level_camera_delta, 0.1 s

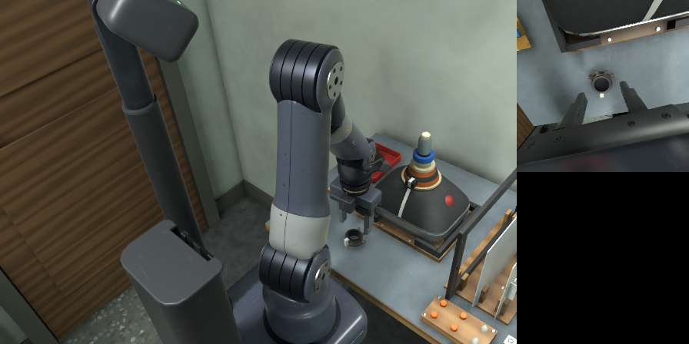R 117 892 796, 0 100 0, 76 0 -65, 59. Camera 960, -9 66 75, 99 13 0

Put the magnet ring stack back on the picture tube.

R499524500500501500500
